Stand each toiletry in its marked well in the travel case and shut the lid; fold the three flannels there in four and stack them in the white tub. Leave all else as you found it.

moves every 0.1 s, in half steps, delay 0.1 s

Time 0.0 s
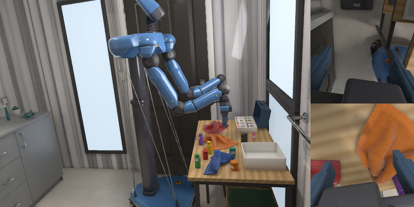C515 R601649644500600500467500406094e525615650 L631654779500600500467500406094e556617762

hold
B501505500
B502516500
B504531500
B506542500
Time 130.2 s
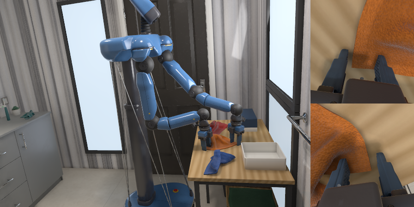C515 R562677618505600505434507425046e480626624 L611677625496600506449493586045e560597677

R504498505 L496500506
R504500505 L496500506
R504500505500500500493 L498500505500500500493
R504500505 L498500505
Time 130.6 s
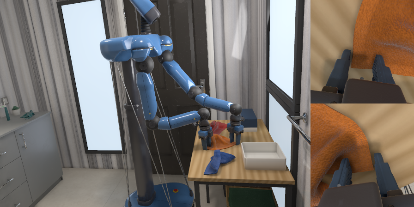C515 R563677619505600505434507425039e481626624 L610677626496600506449493586038e559599679

R504500505501500502493 L498500505500500500493
R504500505 L496500506
R504500505500500500493 L498500505500500500493
R504500505 L498500505
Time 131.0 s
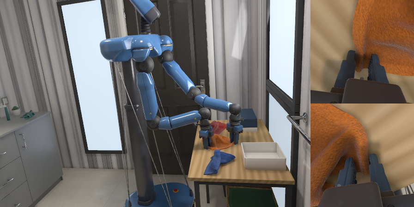C515 R564677620504600506434507425025e482626624 L609677627496600506449493586024e558601680

R504500505500500500493 L496500506500500500493
R504500505 L496500506
R503500503500500500496 L498500505500500500497
R503500503
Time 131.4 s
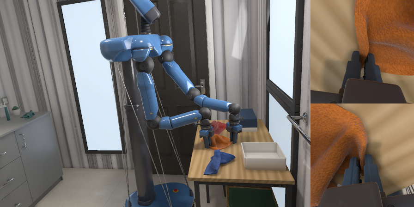C515 R565677621504600506434507425011e483626624 L608677628496600506449493586011e557602681

R501500502500500500497 L499502503500500500497
hold
hold
L500506500
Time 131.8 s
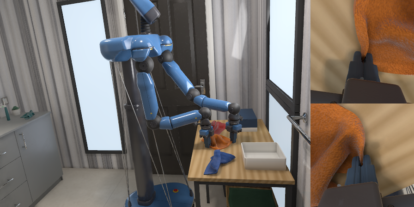C515 R565677622505600505434507425004e483626624 L608676629497600506449493586005e556603682

hold
R500500500500500500504 L500504500
R500492500497496499500 L501496504497500497500
R500480500494490496500 L504486505495502491500
R498466501491484493500 L505470507492504484500
R496454501488480492500 L505454509489506481500
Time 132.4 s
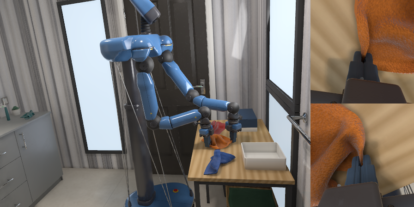C515 R565675622506600504437507423004e482626624 L609675629500600504449496586005e554605684

R496452500488476490500 L505450513490504480500
R497454499488472490500 L506454517493502481500
R501458497488472490500 L506458517494500485500
R502462495489470489500 L506460517495498487500
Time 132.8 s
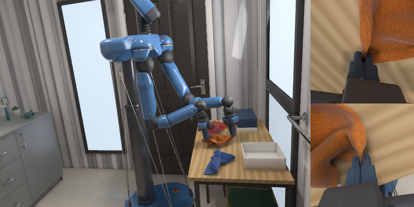C515 R565664622514599496452503412004e479626624 L610665632514599497452510587005e547613692

R504462494489470489500 L506462517495496487500
R503462497489470489500 L507462519495496487500
R501462497489470489500 L505462519495496487500
R502462495489470489500 L505462519498496488500
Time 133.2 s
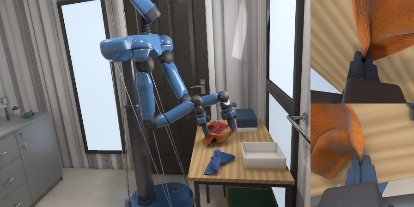C515 R565656621523597492474499403004e476626624 L611656636524597494452518586005e543616696

R504462494489470489500 L505462519496496489500
R506464493488470492500 L503466518494494489500
R509468495487470494500 L499470520494492489500
R512470493485470495500 L498472522495490491500
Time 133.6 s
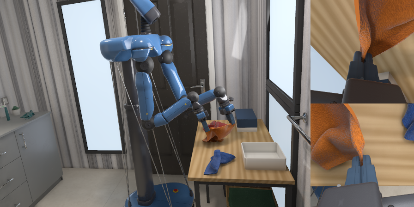C515 R566647619533594491497492400004e474626624 L612647640533594491451525583005e540618700

R512472491485470495500 L495470521493488494500
R512472491485470495500 L495472521493488494500
R514472491483470496500 L498472522493488492500
R514472491483472496500 L496472523491488493500
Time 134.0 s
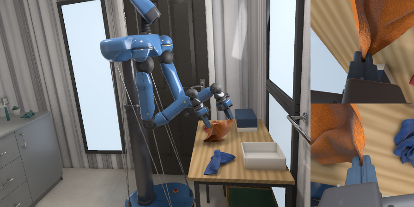C515 R569641618539591489519480404004e476626624 L611641645539591490445532578005e537620703

R512472491483472496500 L495472521492488495500
R512472491483470496500 L495472521493488494500
R514472491485470495500 L495474521493488494500
R514472493485470495500 L495472521493488492500
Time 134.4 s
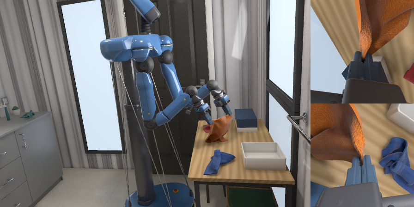C515 R572635616545589487539467414004e478626624 L610635650545589488441539570005e534621706

R514472493484470497500 L495472521491486493500
R516472492482472498500 L492472520490484495500
R522470492482474496500 L490472519488482496500
R524470491482472496500 L487472518486480497500
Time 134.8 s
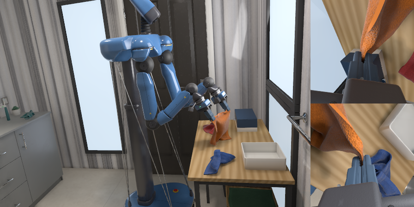C515 R575629614550586487556457429004e482626624 L609629655550586487436547561005e532623709

R526472490480472499500 L485472516484480497500
R526472490480474499500 L484472514484478497500
R527470492480474497500 L487472516484478497500
R527472492480472497500 L487472516484478497500
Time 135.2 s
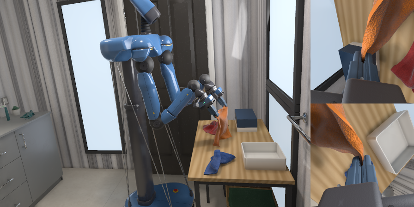C515 R581622612554583485568447450004e489625624 L606622659554583485429555544005e530623711

R527472492480472499500 L487472518486478497500
R525472493482474498500 L487474516486480497500
R519480493487480499500 L490478512489484498500
R511486496490488497500 L493484509493490498500
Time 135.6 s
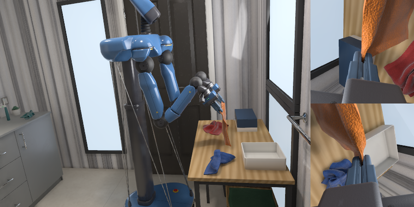C515 R587616610558580485575440473004e495624623 L603616662558580485424560525005e528624712

R506492498495494498500 L497492503496496500500
L498498501
L500500500500498500500
hold
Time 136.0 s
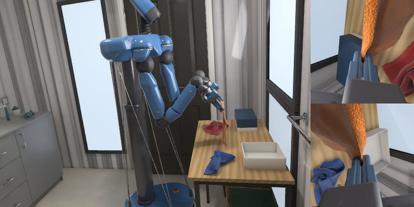C515 R589614609560579485576438481004e497624623 L602614663559579485423561519005e527624713

hold
hold
hold
hold
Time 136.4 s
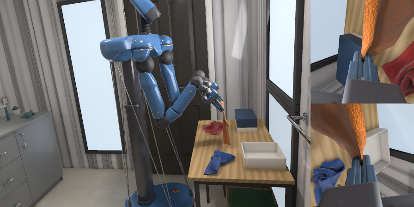C515 R589614609560579485576438481004e497624623 L602614663560579485423561519005e527624712

hold
hold
hold
hold
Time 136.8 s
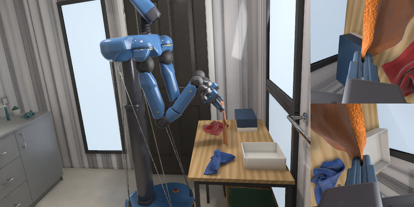C515 R589614609560579485576438480004e497624623 L602614663560579485423561519005e527624712

hold
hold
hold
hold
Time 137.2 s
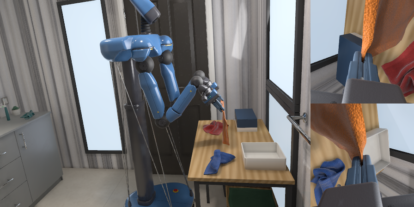C515 R589614609560579485576438480004e497624623 L602614663560579485423561519005e527624712

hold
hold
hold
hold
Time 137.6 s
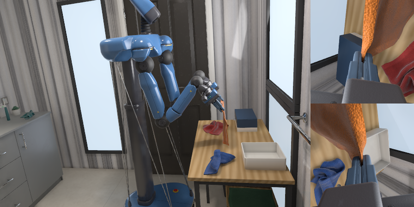C515 R589614609560579485576438480004e497624623 L602614663560579485423561519005e527624712

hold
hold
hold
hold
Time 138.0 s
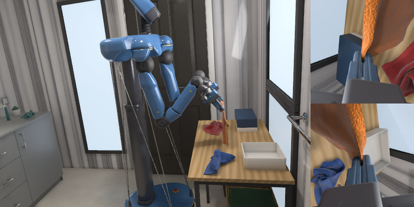C515 R589614609560579485576438480004e497624623 L602614663560579485423561519005e527624712

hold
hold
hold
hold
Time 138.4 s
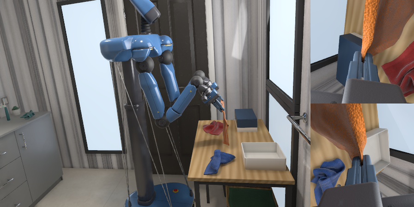C515 R589614609560579485576438480004e497624623 L602614663560579485423561519005e527624712

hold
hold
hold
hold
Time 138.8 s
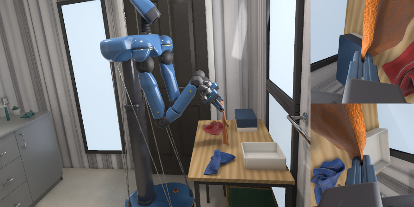C515 R589614609560579485576438480004e497624623 L602614663560579485423561519005e527624712

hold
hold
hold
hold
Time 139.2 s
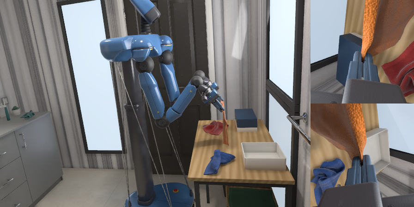C515 R589614609560579485576438480004e497624623 L602614663560579485423561519005e527624712

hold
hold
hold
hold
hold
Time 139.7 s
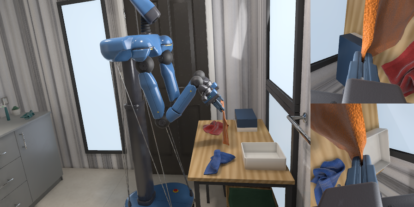C515 R589614609560579485576438480004e497624623 L602614663560579485423561519005e527624712

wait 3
R514502493499500503500 L513502495
R530504484 L531504486501500502500
R550508475501498504500 L554508478
R563512468501498504500 L565512474500500504500
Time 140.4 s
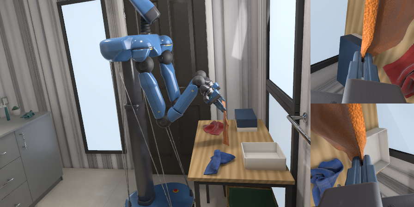C515 R592614607559579485577439481004e500623622 L605615662559579485423561519005e530623711

R550518473500500504500 L549518477500500506500
R522524483500500504500 L523524487
R488526496501500504500 L490526502501498504500
R462526508501500504500 L462526512501498504500
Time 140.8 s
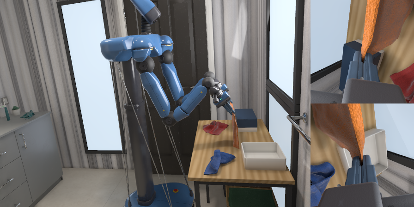C515 R602619602556582486579442481004e507621620 L616619657556581486421558520005e536621707

R447522513500500506500 L447522513501500504500
R441522513500500506500 L444524515500500506500
R443526513501500508500 L444526515502500510500
R445530514502500510500 L444530515503500509500
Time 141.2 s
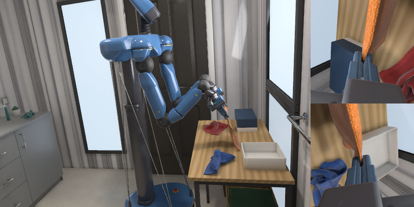C515 R592624604553584487581445480004e498624621 L606624659553583486419555520005e529624712

R445536512502500512500 L445536514504498511500
R445538512503500514500 L445538514503500514500
R443540513503500514500 L444540515503500514500
R443540513503500514500 L444540515503500514500
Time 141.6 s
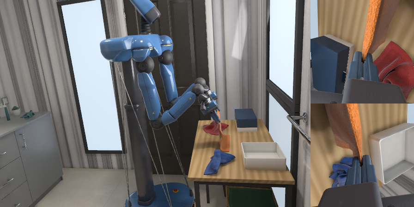C515 R580632607546588489585452479004e487626623 L593632662546588488415548521005e522625718

R445540514503500514500 L445540514503500514500
R447540513504500516500 L447540513504500516500
R448542511504500516500 L447542513504500518500
R450542510504500518500 L449544513504500518500
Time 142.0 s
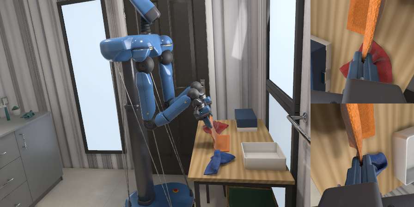C515 R567641610537593491590462478004e476626625 L581641666537592490410538522005e515626725

R451542512504500518500 L451544512504500518500
R451542512503500518500 L452544514505500519500
R453542511503500520500 L452542514505500519500
R455540510504500518500 L455540510504500518500
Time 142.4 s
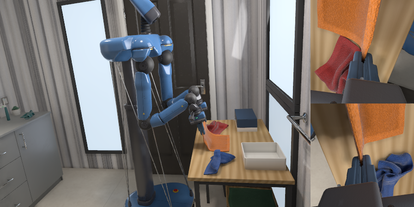C515 R556651613525597494594475477004e469625625 L570651668524597494406525523005e511626730

R462532508503500514500 L465532509503500514500
R476520505502500510500 L475520507503500509500
R488510502 L488510502502500506500
hold
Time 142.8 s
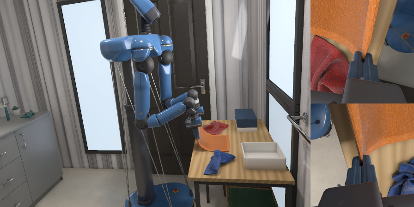C515 R548658615514599496596485476004e464625626 L562658670515599496404515524004e509625734

hold
hold
hold
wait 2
R502498499
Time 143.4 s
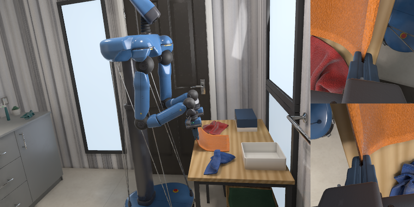C515 R548658615514599496596486476004e464625626 L562658670514599496404514524004e509625734

R509496497501500502500 L510496498
R521492494 L524492495501500502500
R537490490501502504500 L540488492501500504500
R551488487502502506500 L553488489501502504500
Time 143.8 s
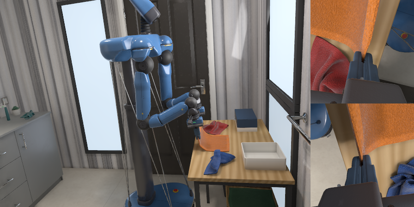C515 R551657614513599497596486476004e467625626 L565657670513599496404513524004e510626731

R556490485500502506500 L559492487502502506500
R556496485500502506500 L559498487502500506500
R553508487502502506500 L556508485502502506500
R550516486502502506500 L555516486502502506500
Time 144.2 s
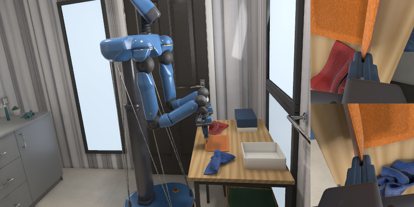C515 R564656611508600498596491475004e483626624 L578656666509600497404509525004e519626722

R548522486500502506500 L551520487502500506500
R545524490500500506500 L547524489502502506500
R539526490501500504500 L541528491501502504500
R533528492501502504500 L535528491501500504500
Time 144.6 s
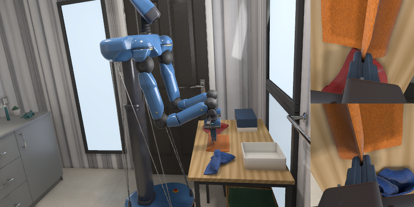C515 R574661608504600499596496474004e495624622 L589661663504600499404504527004e527624715

R530530493501502504500 L531528493501500504500
R527528492500500504500 L530528493501502504500
R525526493 L527526492501500504500
R523524493501500502500 L525524493501500502500
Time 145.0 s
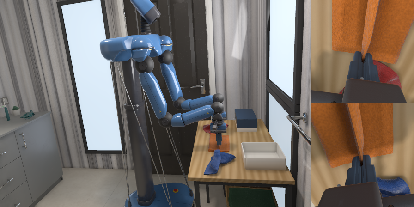C515 R581668607501600499596499473004e502623620 L596668661501600500404501527004e533623711

R521522494 L521522494
R519520495 L518522496
R514516497 L514518497
R509514497 L510514498
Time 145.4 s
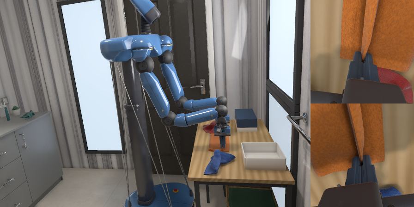C515 R586673606500600500596500473004e507621619 L601673660500600500404500527004e537621709

R506512498 L504510500
L500506500
R498502501 L498504501
hold
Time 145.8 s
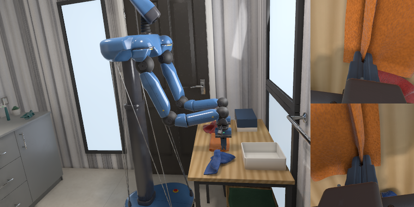C515 R587675605500600500596500473004e508621619 L602675660500600500404501527005e538621708

hold
hold
R506500498500500500512 L504500500501500502512
R509498497500500500519 L510498498501500502519
R509496497 L510498498
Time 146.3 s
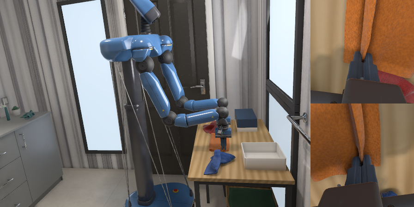C515 R587675605501600500596499473004e508621619 L602675660500600500404500527005e538621708

R507498497501500502526 L510498498500500500526
R507498497 L507498497
R508496499500500500515 L507496497500500500511
R508496499 L507496497
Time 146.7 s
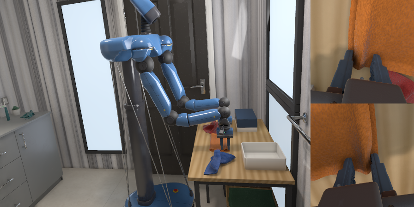C515 R589675604500600500596500473030e510620618 L604675659500600500404500527031e540620707

R506498498500500500507 L507496497500500500507
R506498498 L507498497
R506498498 L506498500
R504498499 L504498500
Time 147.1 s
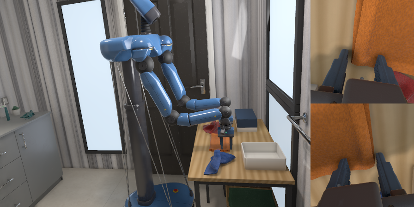C515 R590674604500600500596500473044e512619618 L606674659500600500404500527045e542619706

hold
hold
hold
hold
hold
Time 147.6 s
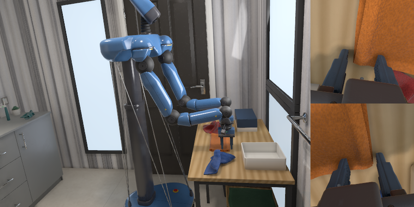C515 R591674604500600500596500473044e512619618 L607674659500600500404500527045e542619706

L497500499
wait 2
L500498500
hold
R500498500 L500498500
R500488500 L500488500
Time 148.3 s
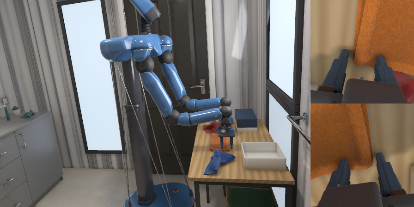C515 R591674604500600500596500473044e512619618 L606674659500600500404500527045e542619706

R500474500 L500474500
R500460500 L500460500
R501450502 L500450500
R501456502 L500456500
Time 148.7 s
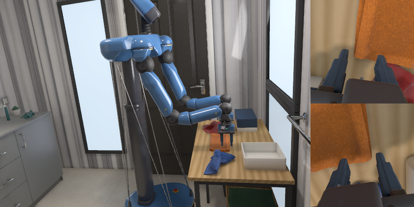C515 R591667604500600500596500473044e513619618 L607667658500600500404500527045e542619705

R500468500 L498468501
R499484498 L500484500
hold
R500500500 L500500500
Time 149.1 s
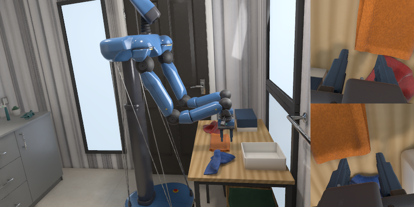C515 R591661604500600500596500473044e514618618 L606661659500600500404500527045e543619705

hold
R498498501500502500500
R493496494500508500500 L496498495500494500500
R488494485500514500503 L493498488500486500500
R481492473500522500500 L490496480500478500500
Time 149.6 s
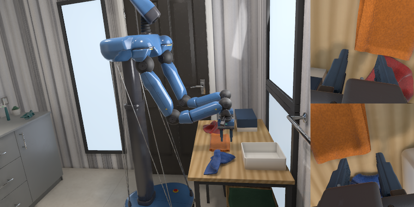C515 R590661603500600500595500470044e514619618 L606661658500600500403500525045e543619705

R474488465500530500504 L486496475500472500503
R471486462500534500500 L483496472500468500500
R471488462500534500500 L484494474500468500500
R470488460498534501500 L484494474500468500500
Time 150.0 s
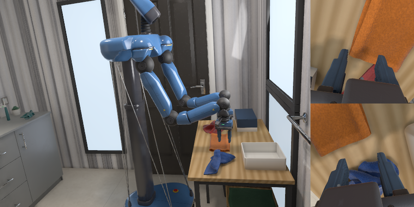C515 R585659596500600500587500451048e510620616 L603661653500600500400500505048e543618703

R472486459498534501500 L484496474500466500500
R473486461500536500500 L483496472500466500500
R471488462500534500505 L483496472500468500500
R474490465502532499500 L482498468500468500500
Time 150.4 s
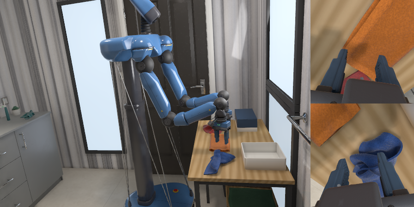C515 R579656587500600500570500429048e507621614 L600660647500600500402500479048e542618700

R477490468501532497509 L480500465502466499500
R481494471502530493500 L478504459501466497500
R483498472501528491503 L479508455503466497500
R484500474503528490500 L478510453503466497500
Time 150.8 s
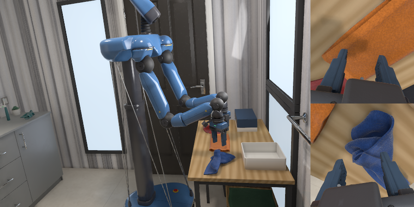C515 R574654580504600501551499414057e504621612 L595660639501600501411501454048e542616696

R485500476503528490503 L476508452503466497500
R485500476503528490500 L474510454503466497500
R485500476503528490503 L476510453501466497500
R484498474503528490500 L476510453501466497500
